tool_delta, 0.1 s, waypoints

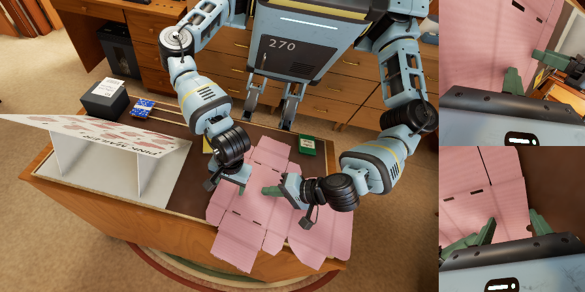R 74 597 281, 9 99 -4, -90 10 43, 71. L 189 598 268, -65 70 30, -63 -72 30, 0. Base. Camera 625, 6 81 59, 100 -7 0

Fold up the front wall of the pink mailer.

R500487481514500499499 L500491511502500499501 B500500500
